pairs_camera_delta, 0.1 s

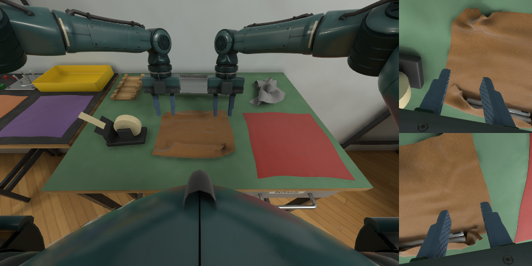R 82 -73 507, 1 85 53, 100 0 -2, 40. L -119 -75 506, -1 84 55, 100 -1 3, 40. Base. Head 0 50. Camera 1226, 0 -64 -77

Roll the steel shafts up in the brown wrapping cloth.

R: position x=+1 y=-18 z=+10 rotation rx=+9.0 ry=-0.8 rz=-0.1 grip=+3 | L: position x=+1 y=-18 z=+11 rotation rx=+8.9 ry=+1.0 rz=+0.5 grip=+3 | base forward=+0 left=+0 turn_left=+0.0 | head pan=+0.1 tilt=+0.0
